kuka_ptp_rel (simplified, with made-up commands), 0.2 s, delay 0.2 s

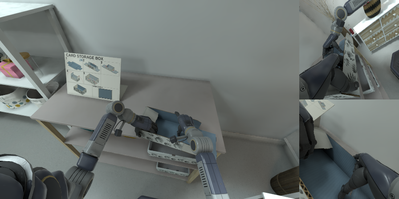R joints 21 3 -34 94 10 -33 -3, 541 -74 839, 40 19 -89, 87 21 44, 79, tips 14 -16 120, 15 114 120, 6 44 74, -10 40 66, -22 39 59. L joints 35 24 -43 86 59 -89 -70, 445 89 839, 2 -13 -99, -10 99 -13, 59, tips 22 -10 124, 20 -83 125, 4 -85 125, -13 -94 122, -27 -92 108. Torso joints 600. Base. Camera 108 14 1463, 69 12 -72, 17 -99 0

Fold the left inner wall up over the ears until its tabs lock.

R: PTP_REL {A1 -0.03, A2 0.04, A3 -0.01, A4 -0.03, A5 -0.04, A6 -0.02, A7 0.07}
R: GRIP(64.5)
L: PTP_REL {A1 -0.04, A2 0.64, A3 0.11, A4 -1.28, A5 0.98, A6 -0.40, A7 -2.00}
L: GRIP(35.5)
L: SET_thumb({thumb_x 0.5, thumb_y -2.0, thumb_z -0.2})
L: SET_index({index_x 0.1, index_y 2.9, index_z -0.3})
L: SET_middle({middle_x 0.0, middle_y 2.4, middle_z 0.4})
L: SET_ring({ring_x 0.1, ring_y 1.4, ring_z 0.0})
